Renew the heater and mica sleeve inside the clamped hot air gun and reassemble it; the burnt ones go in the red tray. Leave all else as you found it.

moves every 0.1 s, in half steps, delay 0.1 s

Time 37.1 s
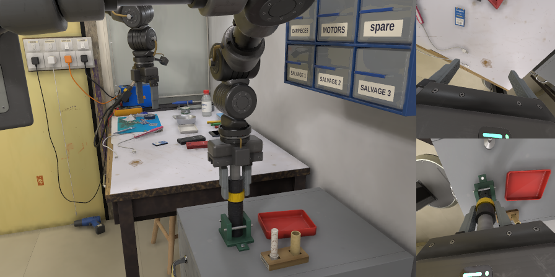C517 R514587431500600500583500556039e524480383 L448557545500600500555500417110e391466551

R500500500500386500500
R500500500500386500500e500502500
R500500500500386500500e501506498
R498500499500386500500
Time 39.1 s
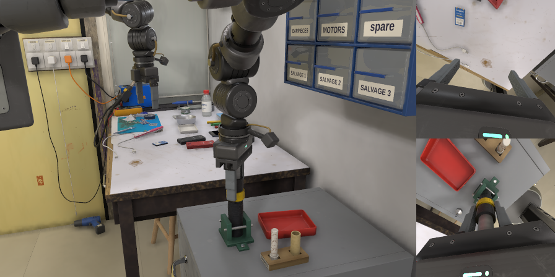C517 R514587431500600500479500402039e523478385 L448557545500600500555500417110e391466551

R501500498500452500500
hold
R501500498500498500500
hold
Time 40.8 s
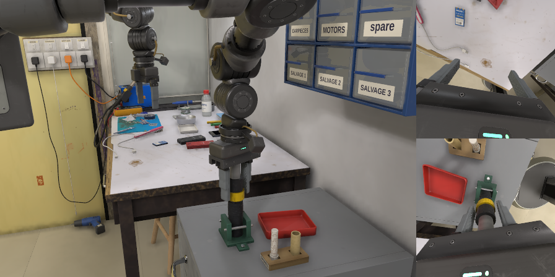C517 R514587431500600500407500464049e524484381 L448557545500600500555500417110e391466551

R500500500500616500500e504518491
R500500500500616500500
R500500500500614500500
R498500499500614500500
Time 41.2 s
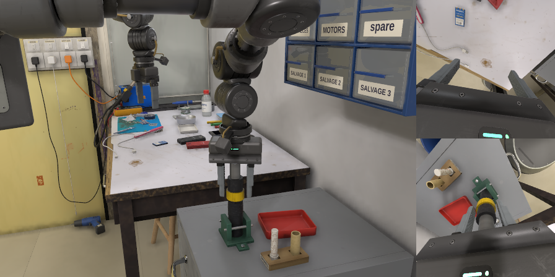C517 R514587431499600500406499533049e525488379 L448557545500600500555500417110e391466551

R500500500500614500500
R500500500500614500500
R500500500498616499500e500516496
R500500500498614499500
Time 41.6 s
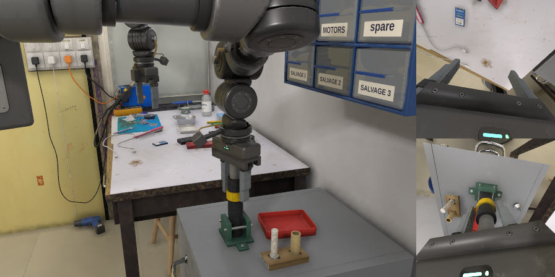C517 R514587431500600500459500591049e525493377 L448557545500600500555500417110e391466551

R499500502500614500500e499506502
R498500499500614500500e500498500
R500498500500616500500
R499500497500614500500e500502500
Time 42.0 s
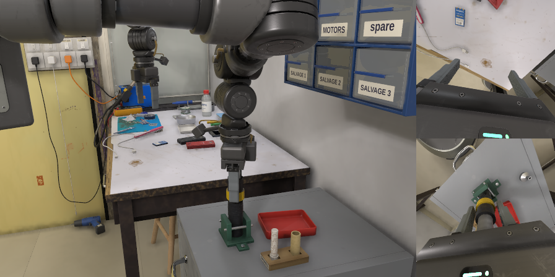C517 R514587431500600500538500593049e525494377 L448557545500600500555500417110e391466551

R501500498500614500500e500496500
R500498500500614500500
R500500500500614500500e500496506
R500502500500614500500
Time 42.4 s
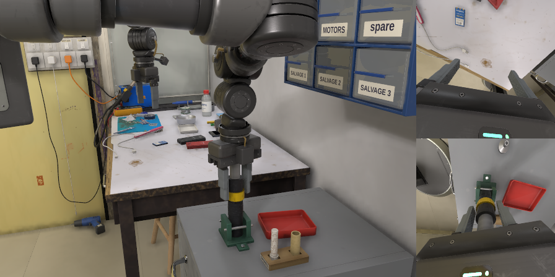C517 R514587431500600500593500537049e525494377 L448557545500600500555500417110e391466551

R500498500500614500500e500500500
R498500499499616502500e500492500
R500500500500616500500
R500500500500614500500
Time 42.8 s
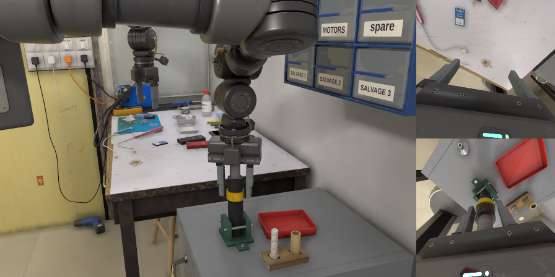C517 R514587431500600500591500459049e525493377 L448557545500600500555500417110e391466551

R500500500500608500500e500514496
R500500500500572500500
R500500500500528500500
hold
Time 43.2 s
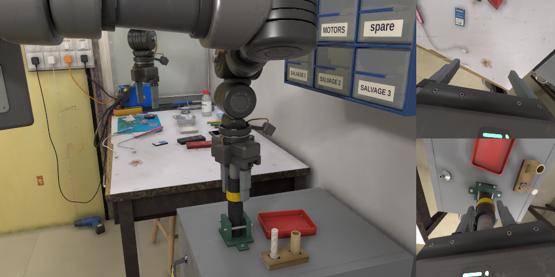C517 R514587431500600500559500419049e525495377 L448557545500600500555500417110e391466551

R500498500500500500460
R500500500500500500460
R500500500500500500460
hold
R501500498500500500490
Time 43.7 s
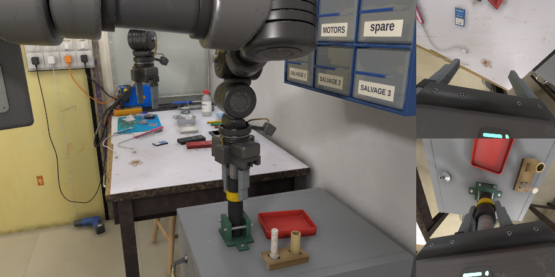C517 R514587431500600500559500419039e525495377 L448557545500600500555500417110e391466551

R501500498500500500490
R501500498500492500490
R501500498500454500500
R501500498500414500500
R500500500500390500500
